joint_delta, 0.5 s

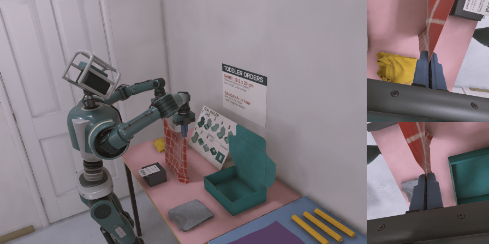R joints 127 30 -123 99 -58 75 -35, 451 -139 327, -4 1 -100, 100 -1 -4, 2. L joints 87 43 -71 101 98 -102 -31, 451 170 323, -5 -14 -99, -100 0 5, 2. Torso joints 472. Base. Camera -146 -1478 1055, 37 83 -41, 90 -44 -8

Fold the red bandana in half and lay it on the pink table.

R437468496414489495454498 L475465482415462520441498 B500500500
